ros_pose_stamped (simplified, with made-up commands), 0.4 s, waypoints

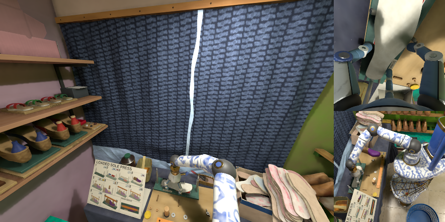R 575 -52 802, 0 0 -100, -84 55 0, 87, tips 0 -51 147, 45 26 146, -44 25 146. Base. Head -13 21. Camera 31 130 1632, 91 -21 -36, -22 -97 0
pose: {position: {x: 0.5746, y: -0.0524, z: 0.8022}, orientation: {x: 0.475, y: -0.880, z: -0.001, w: 0.002}}
gripper: {position: 0.0866}
thumb: {thumb_x: 0.0000, thumb_y: -0.0513, thumb_z: 0.1466}
index: {index_x: 0.0446, index_y: 0.0259, index_z: 0.1464}
middle: {middle_x: -0.0444, middle_y: 0.0252, middle_z: 0.1463}
base: {forward: 0.0000, left: 0.0000, turn_left: 0.000}
head: {pan: -0.225, tilt: 0.370}

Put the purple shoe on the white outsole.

pose: {position: {x: 0.5532, y: -0.0725, z: 0.8492}, orientation: {x: 0.538, y: -0.843, z: 0.024, w: 0.001}}
gripper: {position: 0.0995}
thumb: {thumb_x: 0.0000, thumb_y: -0.0579, thumb_z: 0.1467}
index: {index_x: 0.0491, index_y: 0.0283, index_z: 0.1463}
middle: {middle_x: -0.0498, middle_y: 0.0287, middle_z: 0.1463}
